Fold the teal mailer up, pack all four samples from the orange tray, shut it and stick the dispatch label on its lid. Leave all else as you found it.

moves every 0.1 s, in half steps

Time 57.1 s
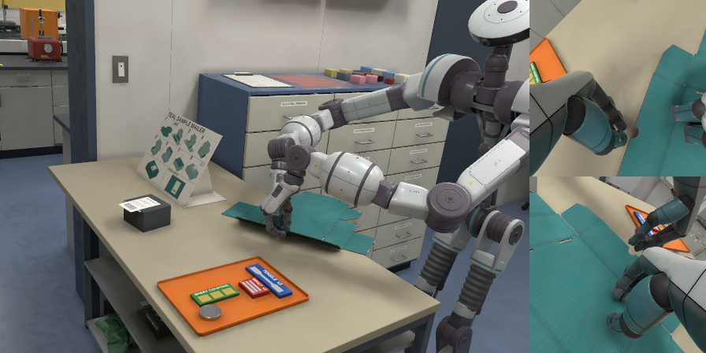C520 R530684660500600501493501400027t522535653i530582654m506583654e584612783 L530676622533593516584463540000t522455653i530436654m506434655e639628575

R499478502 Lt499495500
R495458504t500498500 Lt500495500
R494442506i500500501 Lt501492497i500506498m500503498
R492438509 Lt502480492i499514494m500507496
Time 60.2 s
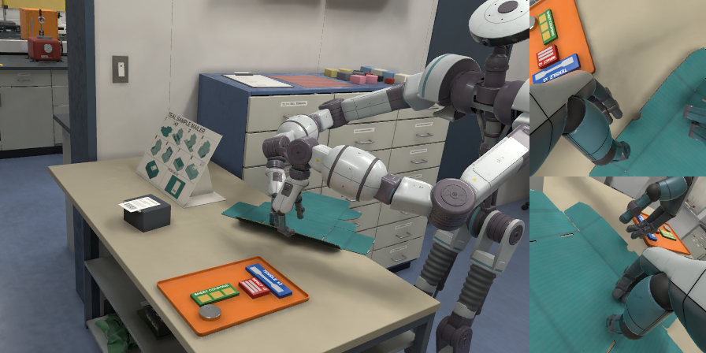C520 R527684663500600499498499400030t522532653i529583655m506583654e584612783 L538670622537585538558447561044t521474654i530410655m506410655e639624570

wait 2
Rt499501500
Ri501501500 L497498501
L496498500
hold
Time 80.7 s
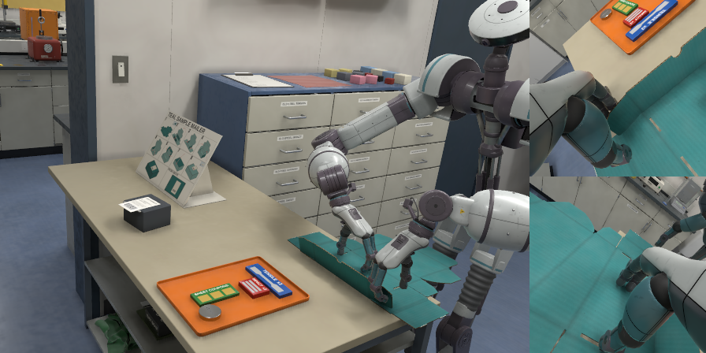C520 R587684597500600498562499421091t521502654i530613654m506613655e575635728 L602675543518598509588479544055t521479653i530403655m506404655e727613517

Rt500505500 L529490549
L517490558500502500500
L498494563499502502500i501503499e481510505
Rm500500501 L478500561498500503500
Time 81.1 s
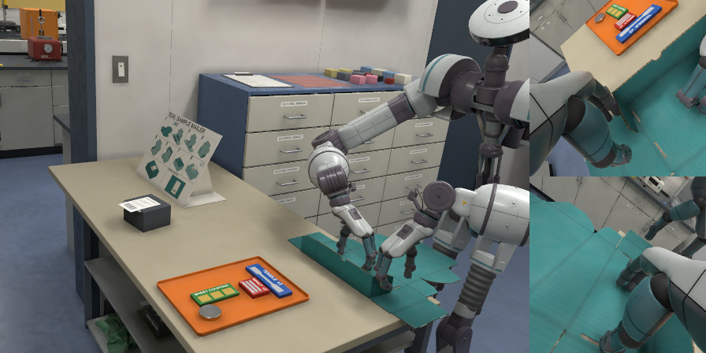C520 R587684597500600498562498421091t521502653i530613654m506613655e575635728 L606673555517598508588481544055t521479653i529404655m506404655e727614517

L462504549499500506500
L454512535498502508500
L450518522495502509500
L455518513494500510500
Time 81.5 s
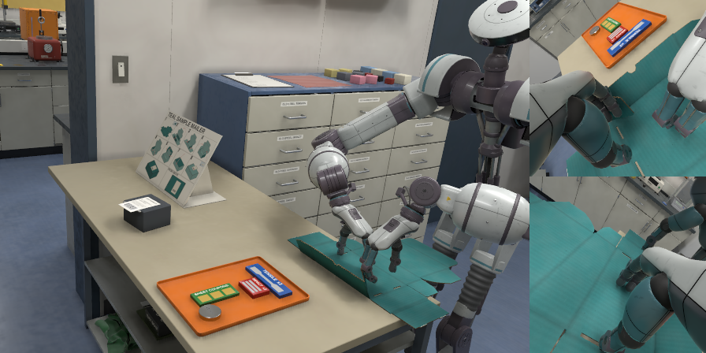C520 R587684597500600498562498421091t521503653i530613654m506614655e575635728 L597675563512599506589487544054t521479653i530406654m506404655e719620521

L475512504
L501504494500500504500i500499501
L533494482
L559484470499502502500
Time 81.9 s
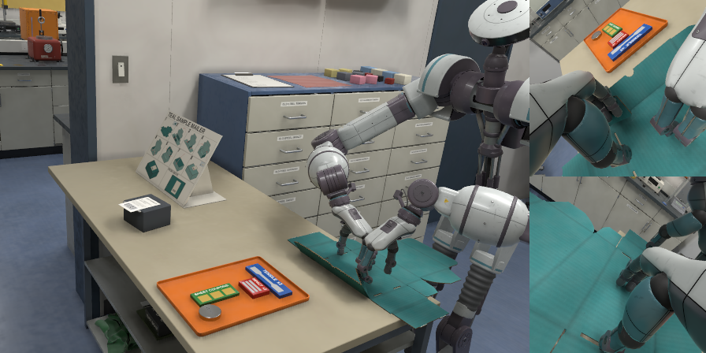C520 R587684597500600498562498421090t522503653i530613654m506614655e575635728 L597675562508600504589491544055t521479653i530405655m506404655e721620521

L571474463499508502500e582446471
Rt499505500m499499500 L569468457500520500500
L556462452500546500500
L544462452502566501500
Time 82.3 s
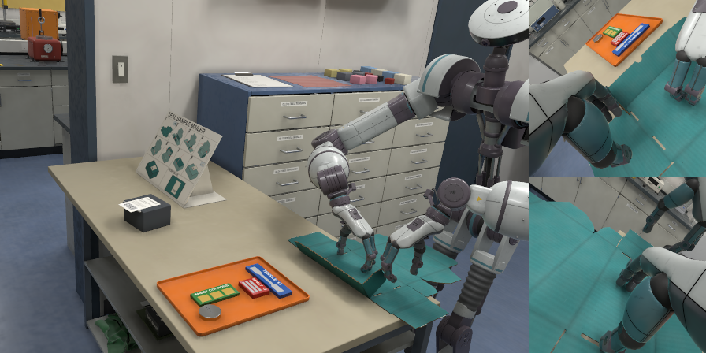C520 R587684597500600498562499421091t521502653i530613654m505614654e575635728 L612668554507600501596493528055t521480653i530405655m506404655e739606515

L536474454503570502500e564414482
L532488454503566502500e549428487
Rt500506501m500498501 L524498463506560506500
L513508478511554513500
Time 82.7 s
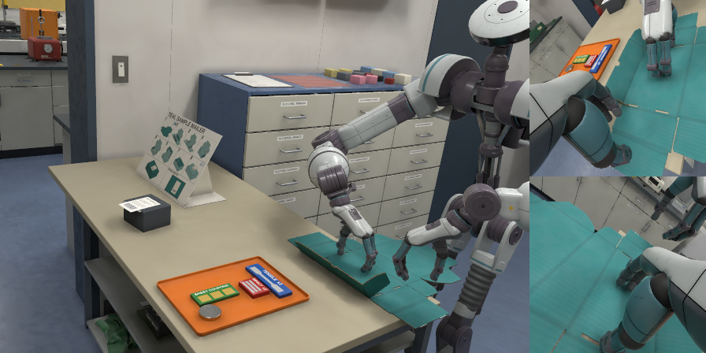C520 R587684597500600499562499421091t521502653i530613654m505614654e575635728 L619664545505600499598495479055t521480653i530405655m506404655e751592513

L507514488513550517500
L502512492511540516500
L499506495507520509500
Rm500498502 L497504498
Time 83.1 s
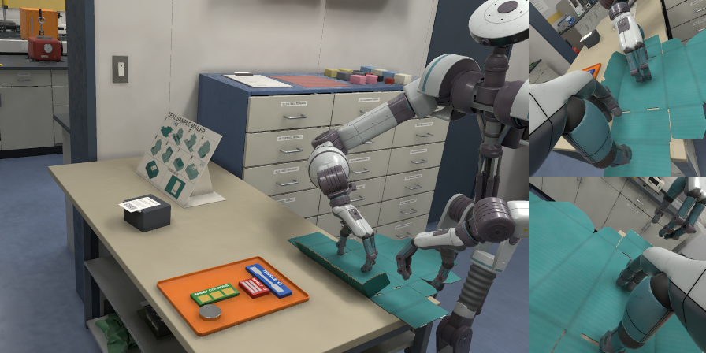C520 R587684597500600499562499421091t521502653i530613654m506614654e575635728 L620666544494600505588507453055t521480653i530405655m506404655e754591513

hold
hold
Rm500498501 L507506511509516512500
L518508525517532526500
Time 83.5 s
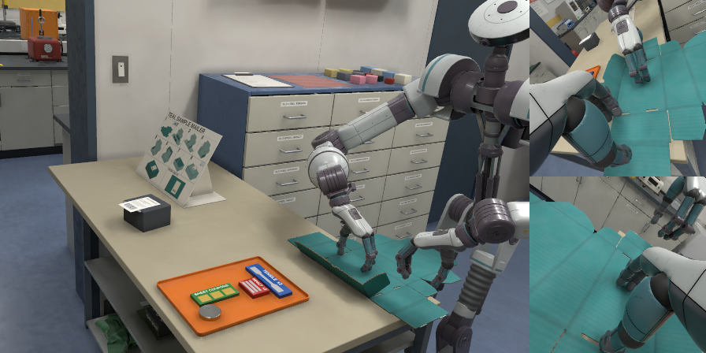C520 R587684597501600498561498421090t521503653i530613654m506614655e576635728 L621666546492599508585511449055t521480653i530405655m506404655e755591513

L524508526520536533500
L529508522523524532500
L536512518524510530500
L540514514526504531500
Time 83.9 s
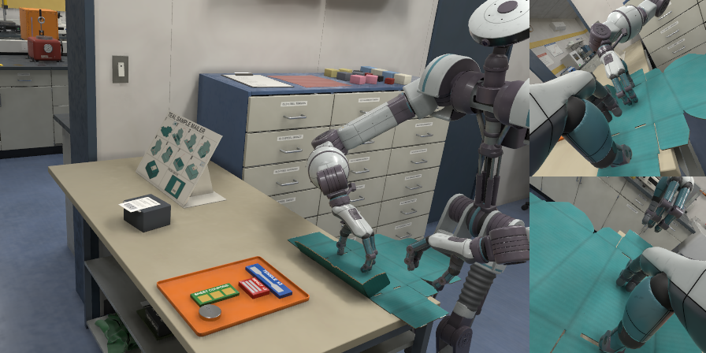C520 R587684597501600498561498421091t521502653i530613654m506613655e575635728 L626667552471592525570538439055t521480653i530405655m506404655e764593516

L543514514527502530500e544502516
Rm500498500 L533514510521500524500
Rt500507500 L519512507516500516500
L515512506514500513500
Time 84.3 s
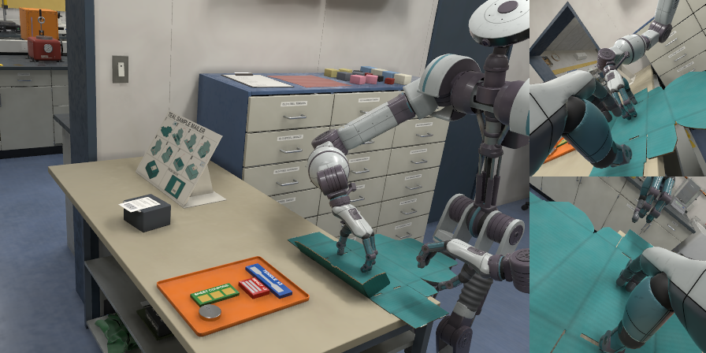C520 R587684597500600498561499421091t521502653i530613654m506614654e575635728 L633669555456581538560559446055t521480653i530405655m506404655e771594519

L515512506512500512500e520526517
Rt500507501 L515510506512500512500e525542524
L515510506512498512500e530552532
L515512506512498512500e528556535
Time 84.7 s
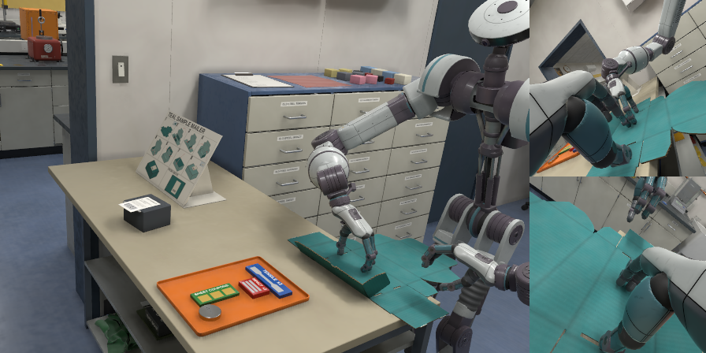C520 R587684597500600499561499421091t521503653i530613654m506614654e575635728 L636670557449574544555567451055t521480653i530405655m506404655e777601524

Rm500497501 L515510506512500512500e527554537
L515512506512500512500e523554536
L517518507512498512500e524558542
L522538513513496514500e530578559
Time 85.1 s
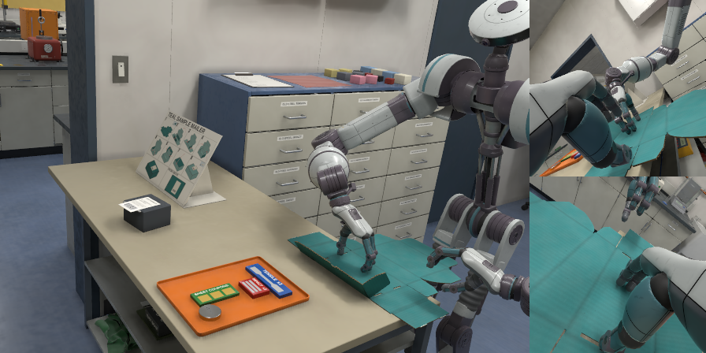C520 R587684597500600499561499421091t521503653i530613654m506614654e575634728 L640672559442564550549577458055t521480653i530405655m506404655e782613533

L522556518514492513500e531594578
L514562520508490507500e523590579
L499550518501490503500e514570566
L486532524e502554548
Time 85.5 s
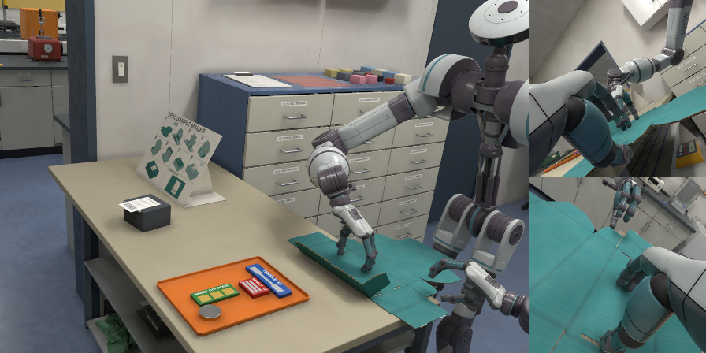C520 R587684597500600499561499421091t521502653i530613654m506614654e575635728 L643683563434557549546582466055t521480653i530405655m506404655e787631548

Rm500497501 L477512528501500498500e491544534
L471504534501506498500e482542527
L468498535500508500500e478540522
L475488527e487532522
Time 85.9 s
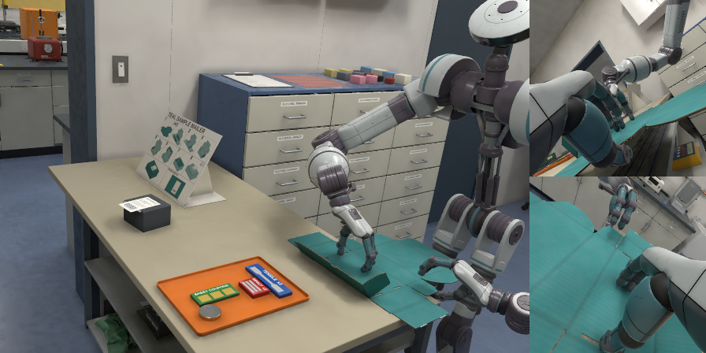C520 R587684597500600498561499421091t521502653i530613654m506614654e575635728 L638684570436557551545582465055t521480653i530405655m506404655e784641555

L485474514e498522524
L490460508500502500500e501510514
L486448508500506500500e495498493
Rt500507500 L470444515501512498500e474492469
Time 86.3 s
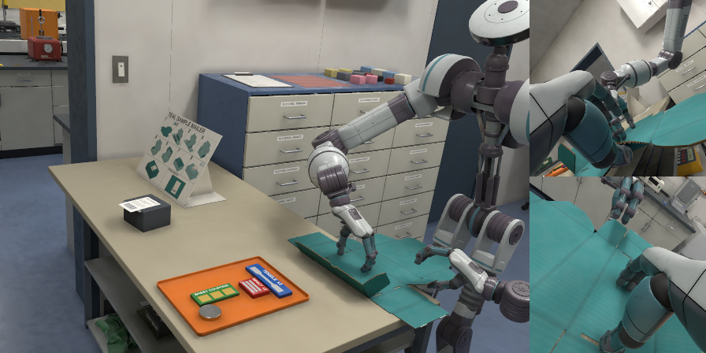C520 R587684597500600498561499421090t521503653i530613654m506614654e575635728 L635676573437557552544582463056t521481654i530405655m506404655e783643557

L455450525501514498500e457496463
L451468541500510500500e457508479
Rt500508501m500496501 L453488553e463518497
L458508556498500499500t500498499
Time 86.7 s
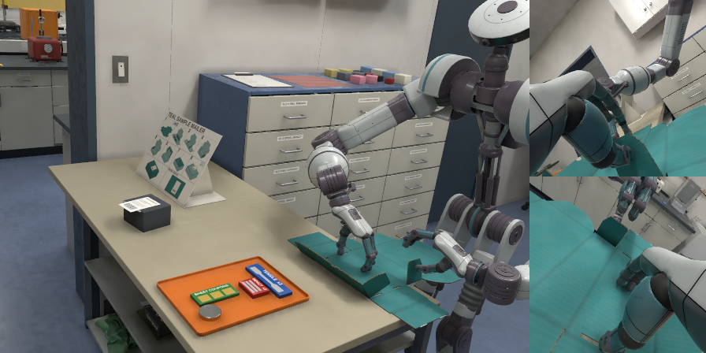C520 R587684597500600498562498421091t522502653i530613654m506614654e575635728 L627669580441558557541582460056t521481654i530405655m506404655e774644552

L462522549498500496500t500497499
L472532537496500495500
L480532523496498495500
L488520512
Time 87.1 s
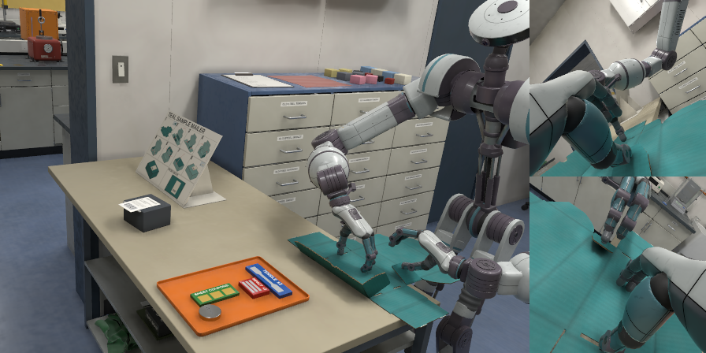C520 R587684597500600498562498421090t522502653i530613654m506613655e576634728 L619674590443561555544579458054t521478653i530405655m506404655e769648553

L496506502498500499500
Rm499496501 L499500497t500501501
hold
Lt500502501
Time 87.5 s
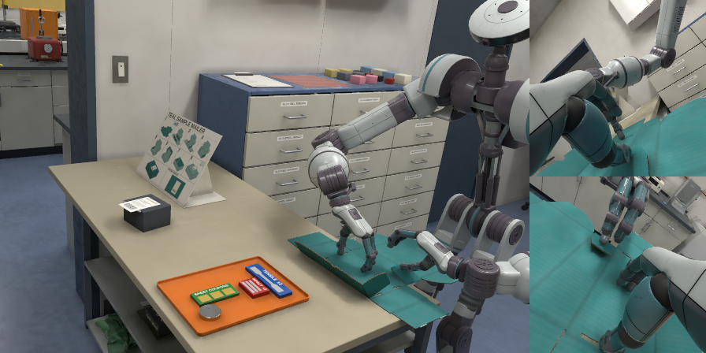C520 R587684597500600498562498421090t521502653i530613654m506613655e576634728 L619675590443562555544579457053t521478653i530405655m506404655e769648553

L504494493502500501500t500498500i500505500m500504500
L516478481503502502500t500494500i500508500m500507500e514486492
L527464465504504505500t500490500m500510500e524476486
L537460450506504506500t500496500i500506500m500505500e529472487
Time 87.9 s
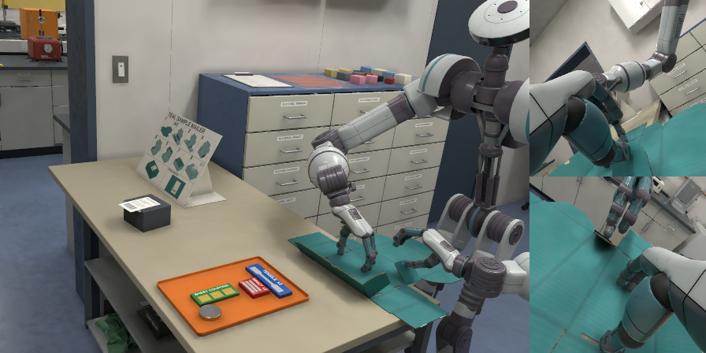C520 R587684597500600498562498421090t521503653i530613654m505613655e575635728 L623670587443560556542580458041t521473653i530412655m506411655e772645552

Rt500508500 L541472434505508503500t500496500i500505500m500505500e522472485
L541492418503512502500t500500499i500502500m500501500e509476480
Rm500496500 L536510403503514499500t501492498i500506498m500503499e494480475
L528522393501514498500t500499500i500501500m500502500e475486471
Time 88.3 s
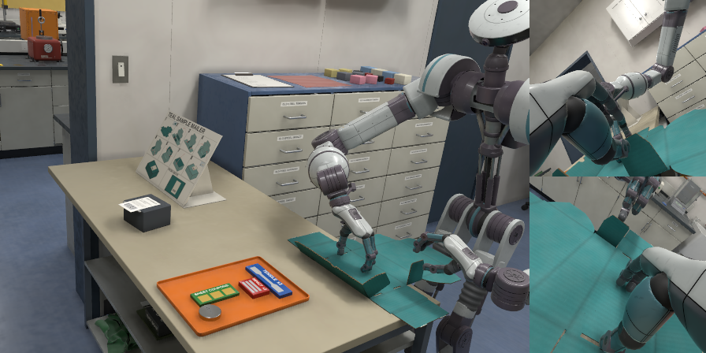C520 R587684597500600498562498421090t521503653i530613654m505613655e575635728 L632667570446557562538582457033t522469653i530417655m506415654e775640548

L518524386500512500500i500502500m500501500e463490469
Rt500508501m501496501 L512526384501510498500t500494499i500505499m500503499e454494471
L503530384499504497500t500500501i500499500m500501500e450504478
L493530385499498497500e445524498
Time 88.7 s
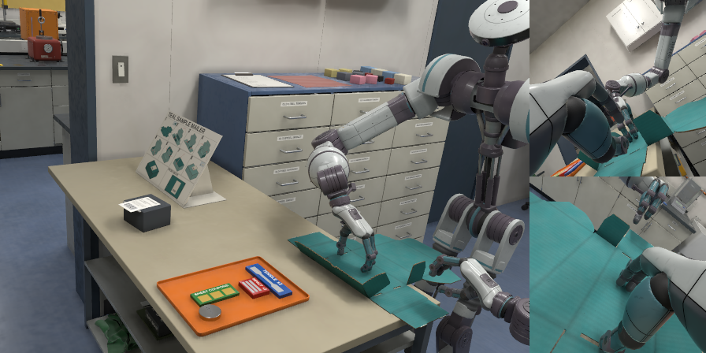C520 R587684597500600498562499421090t522503653i530613654m506613654e575635728 L636672546449557565534582455025t522464652i530421654m506418654e766639542

L490536399499492497500t499503501e447528504
L487536416498492499500e454516499
L488542442498494499500e461510496
Rt500507501 L488550470499496497500
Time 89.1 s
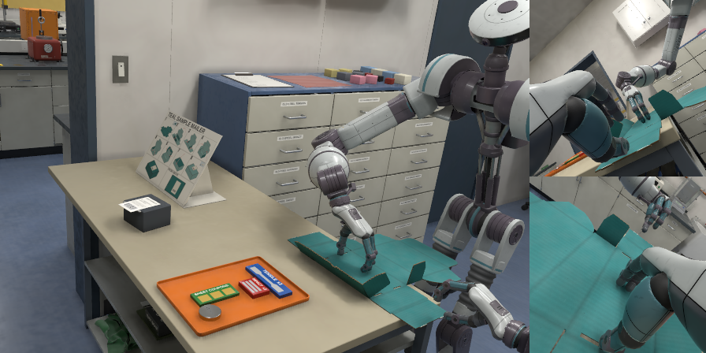C520 R587684597500600498561499421090t521503653i530613654m506613655e576634728 L635679528446556563537583457030t521467653i530417655m506417654e756644542

Rm500496501 L486548492
L483538506
L478524517
Rm499496500 L473512530
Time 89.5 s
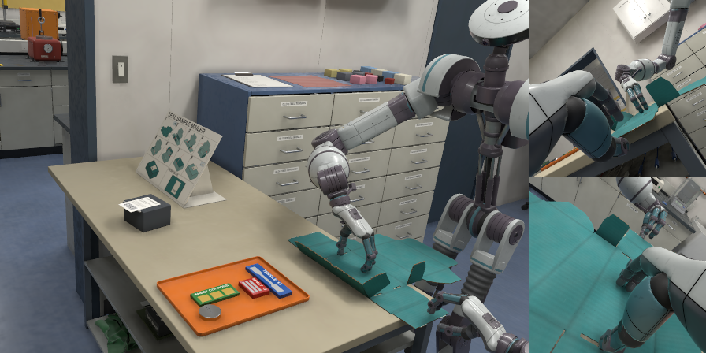C520 R587684597500600498561499421090t522503654i530613654m506613655e575634728 L631687529446557562537582457030t521467653i530417655m506417654e751647544

L470504540
L472500539e502508508
Rt500507500 L479488527e508500502
L487468514e514492496
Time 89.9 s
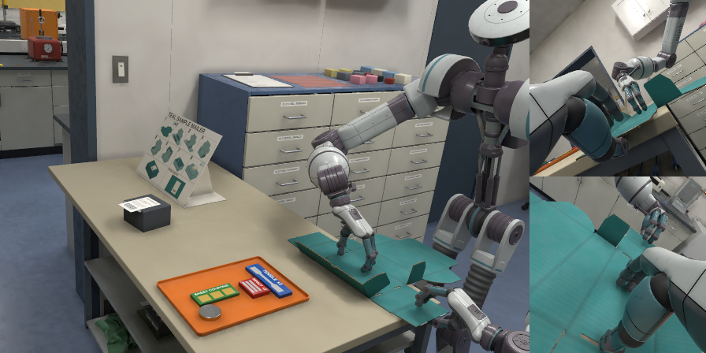C520 R587684597500600499562499421090t521503654i530613654m505613654e575635728 L626686537447557562538582457030t521468653i530417655m506417654e751649546

L491450507e518486490
Rt500507500m500497501 L493436508e521480487
L487426514t500499500e519480488
L480420523e516482489
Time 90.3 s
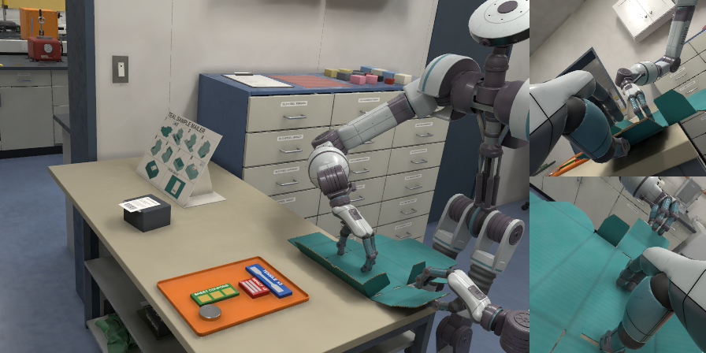C520 R587684597500600498562499421090t521503653i530613654m506613654e575634728 L624673539446558562538582456031t521469654i530417655m506417654e755645543

L474426536t501498499e510488492
L467430545e504492493
Rm500496501 L461438551e496496495
Rt500506501 L457452558t501497499e487504499
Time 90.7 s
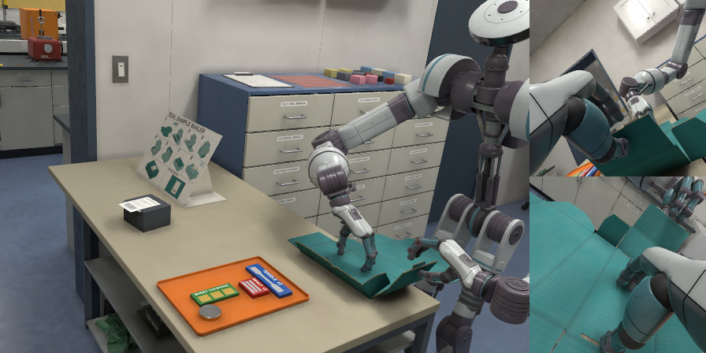C520 R587684597500600498562499421090t521503653i530613654m506614654e575635728 L617657548447558562538581456031t521468653i530417655m506417654e755642541

L453464561e481510505
L453474561e475514506
L459486555t500498500e478514506
L470496540500498500500
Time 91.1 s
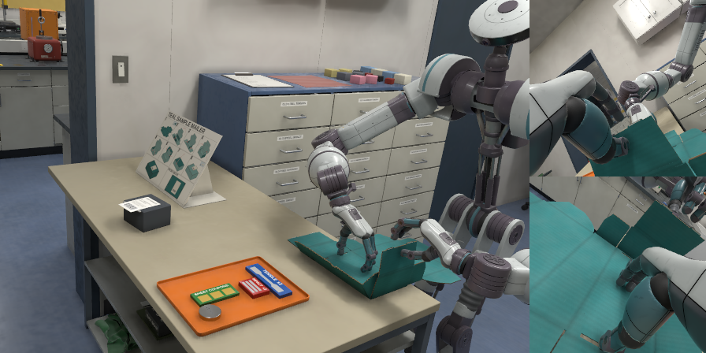C520 R587684597500600498562499421090t521503653i530613654m506613654e576634728 L608651561447558562538582457029t522467653i530417655m506417654e751644542

Rm500497501 L486492513495496497500
L507484481485494489500t500499501
L516476468479492481500t499500501
L511472474476492477500
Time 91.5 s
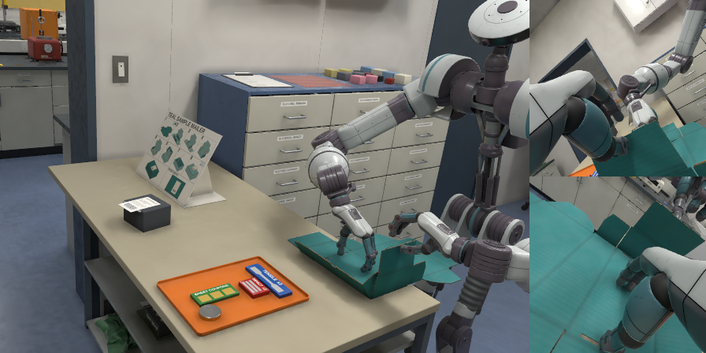C520 R587684597500600498562499421090t521503653i530613654m506613655e575635728 L608648560450568554546574451029t522466654i530417655m506417654e754637536

L499466490476492477500
L487460502476494477500
L487468506482494483500e489438459
L492484502t500501499e496468479
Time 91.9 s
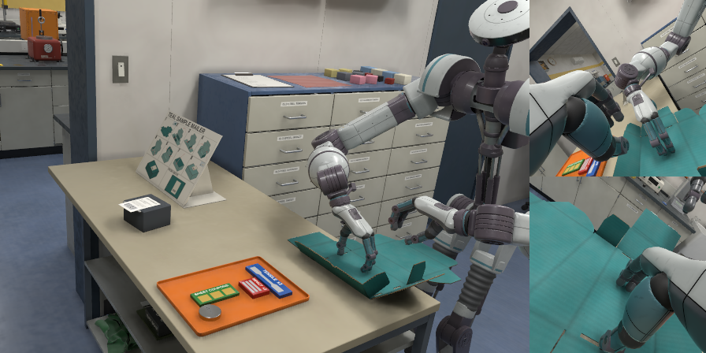C520 R587684597500600498562498421090t521503653i530613654m506613655e575635728 L608641559460583539559556443029t521466654i530417655m506417654e753621525

L498498499498500499500
hold
hold
hold
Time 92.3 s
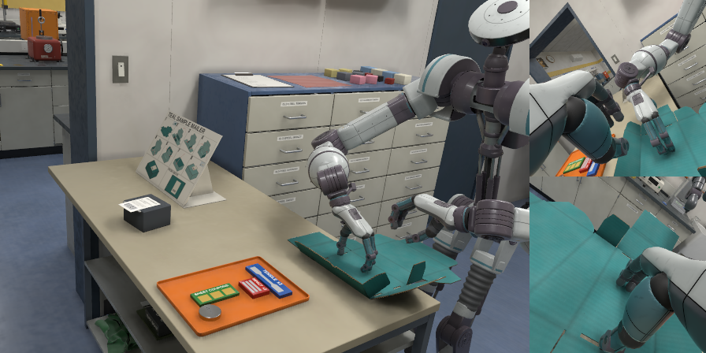C520 R587684597500600498561499421090t521503653i530613654m506613655e575635728 L608640559460583539560556442030t521467653i530417655m506417654e753620524

R499500506t500504500i500497500 Lt500502500i500498500m500497500
R495476509t500506500i500494500m500494500 Lt500506500i500495500m500494500
R488450509498502499500t500506500i500491501m500492500 Lt500509500i500491500m500491500
R478430510493504496500t500508500i500490500m500491499 L498500503498500499500t500510500i500490500m500490500
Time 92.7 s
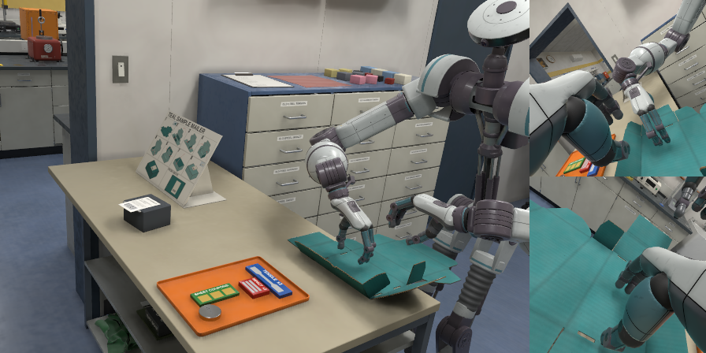C520 R585677599501600497561497421076t521510653i530605655m506606655e574633730 L607640558460583539560556442044t521474653i530410655m506410654e753620524

R461424507485514489500t500510500i500489500m500490500 L487506522490498489500t500511500i500489500m500489500
R438424503477526484500t500509500i500496500m500495500 L470510543480498479500
R417444507482542487500t500502500i500496500m500495500e503486550 L452518555472498472500m500496500e414506489
R406470514494554490500t500502500m500497500e501480549 L441534558470502468500e386526501
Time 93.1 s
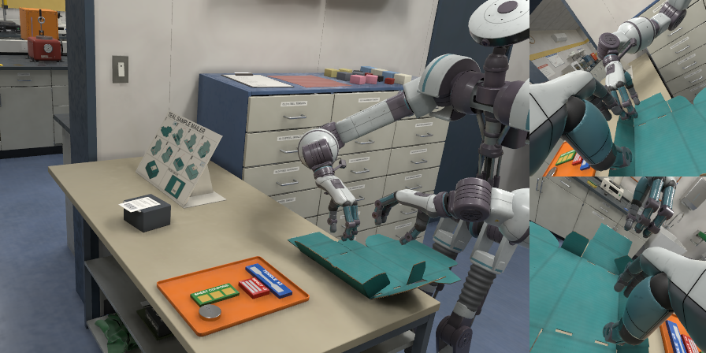C520 R571662600507599485540483410060t521518654i530598655m506598655e573629738 L600644567474593525567536436062t521483653i530401655m506401655e743619521

R413488526510566494500t500504499i500495499m500497499e499480546 L439552552472508472500
R429498535522576499500t501519497i500487498m500493498 L448564541477516480500
R449500535525580501500t500501500i500500501m500499500 L464576530481520484500
R463494532527578502500i500504501 L473578522482520487500
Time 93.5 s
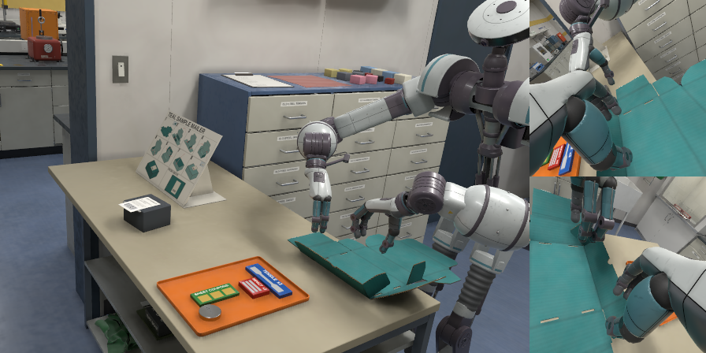C520 R557661606505600495493495400042t522529652i530589654m506593653e573625746 L591656574490599513564516425062t521483653i530401655m506401655e719625524

R472492523528574500500m500503501 L484576511485518489500
R477494512526568499500 L491574507489518491500
R471500494522556499500 L496572502490516494500
R464514479516542496500 L498570503491514495500
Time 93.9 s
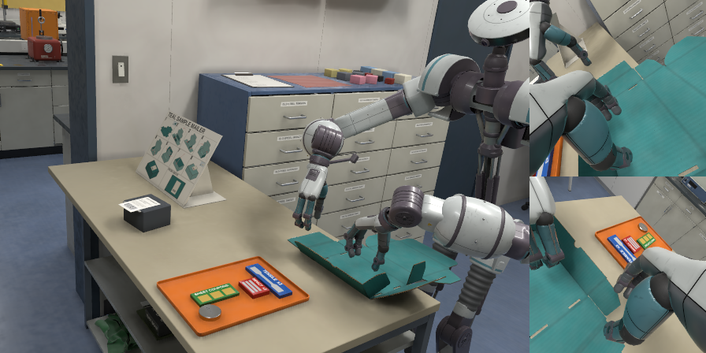C520 R550660609509599511444514418055t521520653i530596655m506596654e571625739 L589674576498600503553504415062t521483653i530401655m506401655e710629527

R462538471512532495500 L501560503495510497500
R463560469509524496500 L501548503497504498500
R471560474506516497500 L500538500
R479546481 L500530500
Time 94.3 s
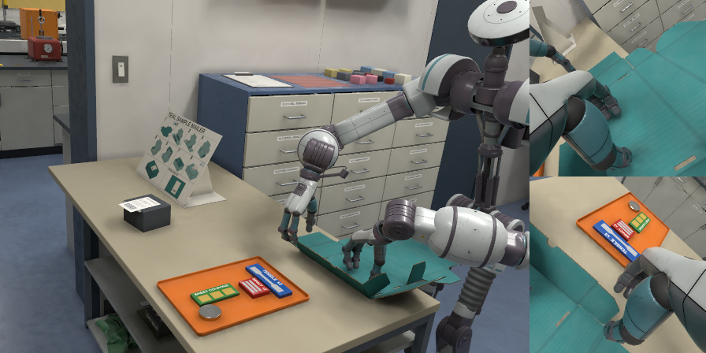C520 R543671603515598515433521429055t521520653i530596655m506596654e571629727 L589684576500600501550501414062t521483653i530401655m506401655e709633530

R490526489502502501500 L502524501
L501522503
L502520501
hold
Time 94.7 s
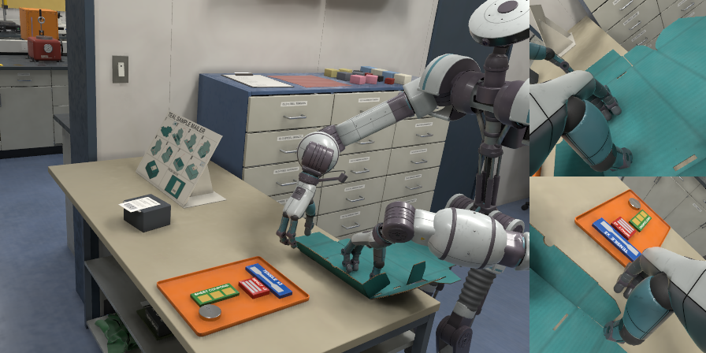C520 R543673602515598515432521429055t521520653i530596655m506596654e572630725 L589685576499600501550501414063t521484653i530401654m506401654e709633530

Lt501499501
Lt501498501i500499500
hold
Li499499500
R498500496
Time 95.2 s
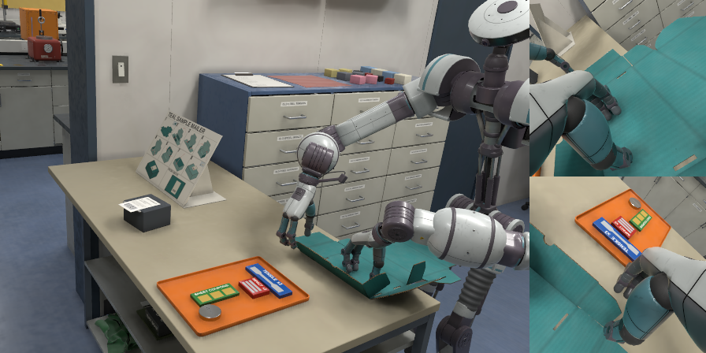C520 R543673602515598515432521429055t521520653i530596655m506596654e572630725 L589685576500600500550500414063t521484653i530401654m506401654e708633530

R496500495 Lt501498500
hold
Lt502498500
Lt502497500
Li500499501
R497504498
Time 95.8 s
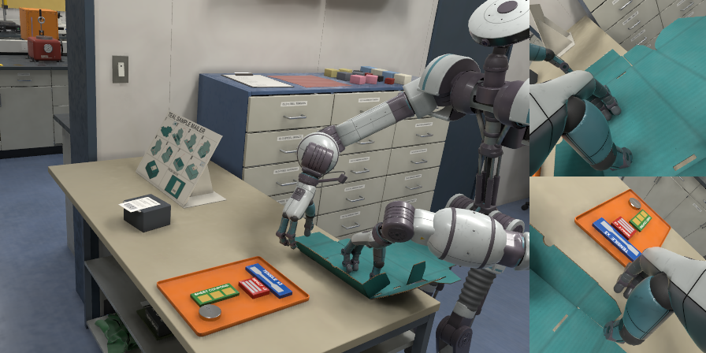C520 R543673602514598515432521429055t521520653i530596655m506596654e572630725 L589685576500600500550501413063t521484653i530401654m506401654e708633530

R494514499 L503524499
R501524505 L502526501
R515532514
R527524521e509508528 Lt502497501
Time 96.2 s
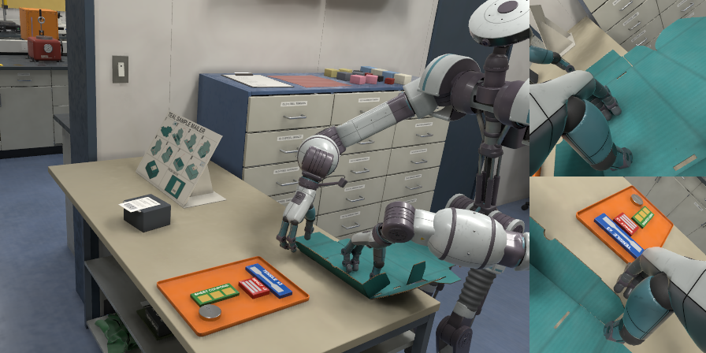C520 R543676603515598515432521429055t521520653i530596655m506596654e573632727 L589685576499600501550501414063t521484653i530401655m506401654e708633530

R531506525e506500534 L503526499i500498500
R531488525 Lt503496501
R534478525
R541476522
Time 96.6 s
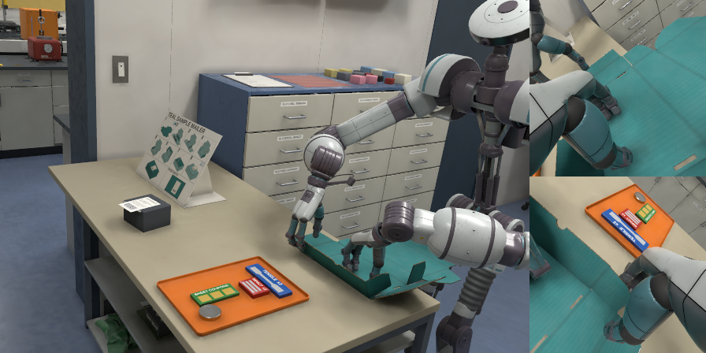C520 R552676609514598515432520429055t521520653i530597655m506596654e574632734 L589685576500600500550500414063t521484654i530401655m506401654e708633530

R550478510i500499500 Lt503496500
R554484495500500500500i500498500
R552490475
R544498461497500501500i500497499 Li499498500
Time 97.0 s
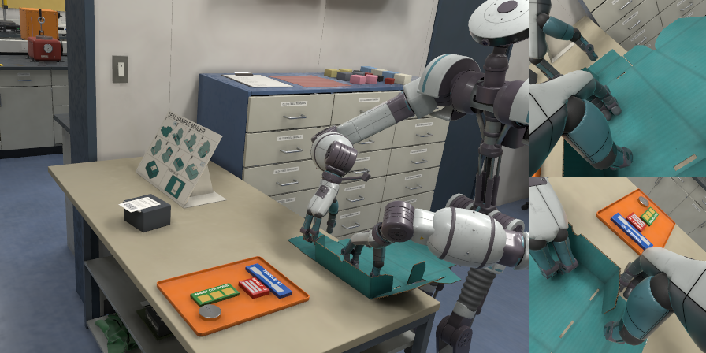C520 R563672610514598514432520430056t521520653i529596655m506596654e576633734 L589685576500600500550500413063t521484654i530401655m506401654e708633530

R537504452495498504500
R529512450494498506500 Lt503495499
R516522454493498508500i501501500e506514471
R505528459493500508500 Li500498500
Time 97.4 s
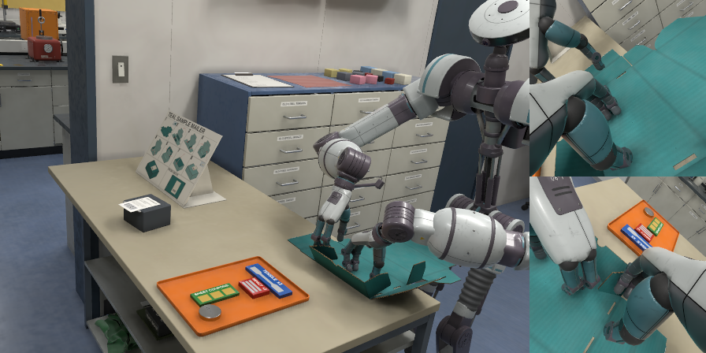C520 R569675600509599510431514429054t521520653i529594654m506596654e577637728 L589685576499600501550501413063t521484653i530401654m506400654e708633530

R500528461493500508500i501502501
R496518479495500504500 Lm500501500
R489498507
R480478535 Lt503495501
